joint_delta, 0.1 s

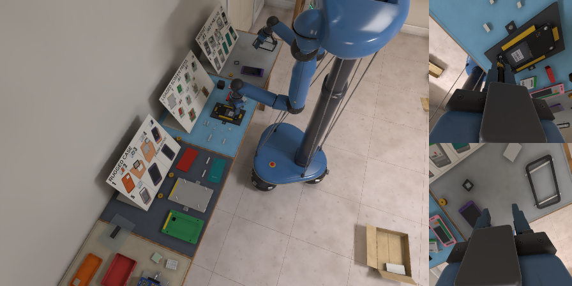R joints 20 -15 122 0 -86 -1, 399 -331 144, 34 -13 -93, -33 -95 1, 50. L joints -1 -11 111 0 -101 46, 368 212 92, 0 0 -100, 70 -71 0, 16. Torso joints 791. Base. Camera 33 1256 1518, 22 -47 -85, -93 -37 -4

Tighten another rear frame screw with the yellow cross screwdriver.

R499501499500499501500 L500499496500506201484 B500500500
